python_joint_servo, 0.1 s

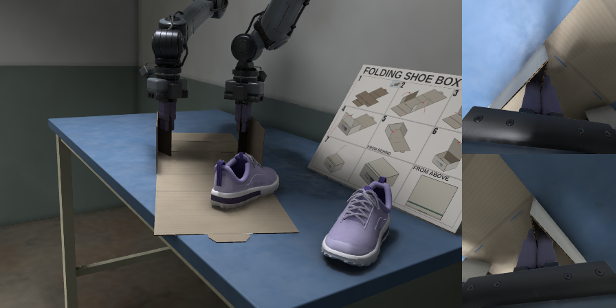R joints 32 8 -106 85 -55 -54 -89, 136 17 84, 0 0 -100, 91 -41 0, 6. L joints 2 17 -111 91 15 -74 41, -63 -2 84, 0 0 -100, 81 59 0, 6. Torso joints 709. Base. Camera 30 -1165 328, 7 96 -26, 100 -5 5
right.servo_j([0.556, 0.143, -1.851, 1.482, -0.959, -0.949, -1.547])
right.gripper.move(0.006)
left.servo_j([0.034, 0.302, -1.931, 1.597, 0.269, -1.296, 0.711])
left.gripper.move(0.006)
torso.move(0.709)
base.move(0.000, 0.000, 0.000)

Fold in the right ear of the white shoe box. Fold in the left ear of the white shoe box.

right.servo_j([0.541, 0.146, -1.840, 1.483, -0.957, -0.963, -1.516])
right.gripper.move(0.046)
left.servo_j([0.030, 0.308, -1.926, 1.601, 0.280, -1.294, 0.721])
left.gripper.move(0.046)
